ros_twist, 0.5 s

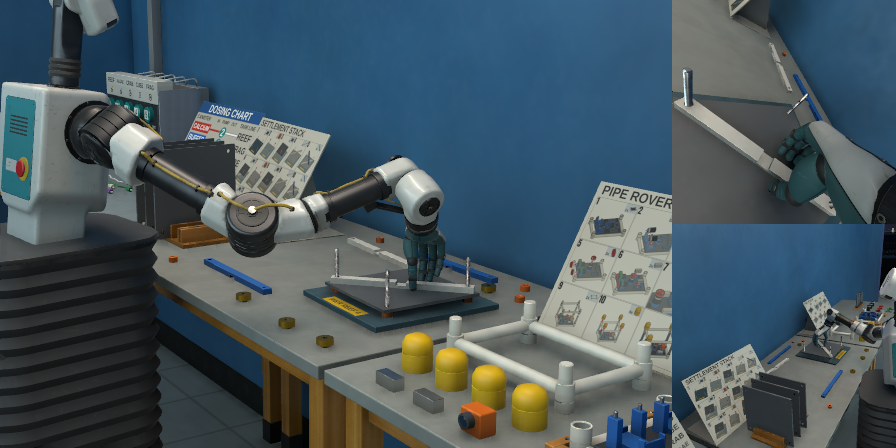R 511 -543 51, -2 3 -100, 79 61 0, 38, tips 15 19 125, 21 73 126, 4 71 125, -13 69 122, -27 70 109. Base. Camera -893 -1940 615, 63 74 -22, 76 -65 0

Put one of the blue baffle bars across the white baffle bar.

twist: {linear: {x: 0.000, y: 0.000, z: 0.035}, angular: {x: 0.00, y: 0.00, z: 0.00}}
gripper: {position: 0.034}
thumb: {thumb_x: 0.000, thumb_y: 0.002, thumb_z: -0.001}
index: {index_x: 0.000, index_y: 0.000, index_z: 0.000}
middle: {middle_x: 0.000, middle_y: 0.000, middle_z: 0.000}
ring: {ring_x: 0.000, ring_y: 0.000, ring_z: 0.000}
little: {little_x: 0.000, little_y: 0.003, little_z: 0.001}
cmd_vel: {linear: {x: 0.000, y: 0.000}, angular: {z: 0.000}}
